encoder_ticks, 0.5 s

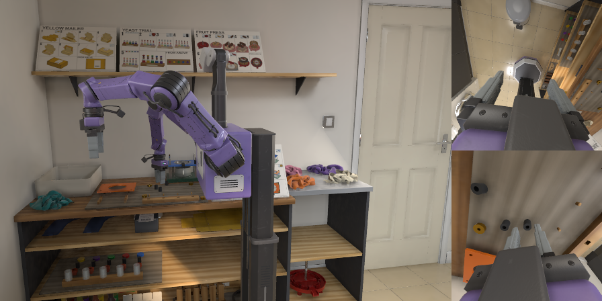R joints 134 12 -54 115 64 -45 64, 294 -555 919, 0 0 -100, -56 83 0, 33. L joints 145 19 51 84 -5 -104 77, 499 98 1207, 0 0 -100, 0 -100 0, 94. Torso joints 780. Base. Camera 273 1319 1417, -18 -97 -17, -98 18 0
3568,2179,1436,3357,2779,1531,2781,33,3702,2263,2626,3004,1990,866,2922,94,780,0,0,2048

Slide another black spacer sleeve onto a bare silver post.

3562,2186,1449,3355,2783,1544,2777,33,3701,2263,2627,3003,1990,866,2922,94,780,0,0,2048
